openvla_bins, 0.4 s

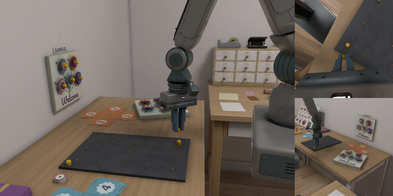R 100 94 812, 1 96 29, -90 14 -41, 13. Base. Camera 1175, -2 -96 -28

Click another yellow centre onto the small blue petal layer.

120 96 190 128 114 123 0 128 128 128
